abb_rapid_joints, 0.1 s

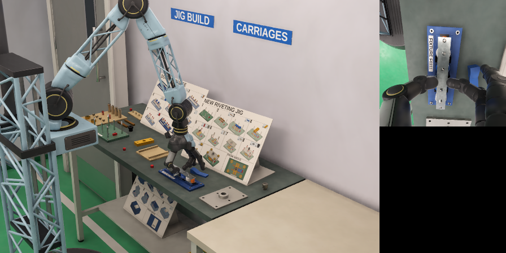R joints 28 36 -11 127 23 18 -57, 459 -308 44, 0 0 -100, 100 -2 0, 16, tips 0 -22 159, 30 95 176, 0 18 160, -30 98 175. Torso joints 529. Base. Camera -753 -1840 1011, 59 72 -36, 77 -64 0
MoveAbsJ [28.2,36.4,-11.1,127.1,22.7,18.3,-57.5], vmax, fine, tool0;
g_MoveTo 15.9;
Set_thumb [0.0,-21.7,158.7];
Set_index [30.3,94.8,176.4];
Set_middle [0.0,17.5,160.3];
Set_ring [-30.3,97.6,175.3];
Set_torso [529.1];
Set_base [0.0,0.0,0.0];

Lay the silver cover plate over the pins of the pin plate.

g_MoveTo 17.7;
Set_thumb [0.0,-22.6,158.6];
Set_index [30.3,94.8,175.7];
Set_middle [0.0,18.5,160.2];
Set_ring [-30.3,99.3,175.2];
Set_base [0.1,0.0,0.0];
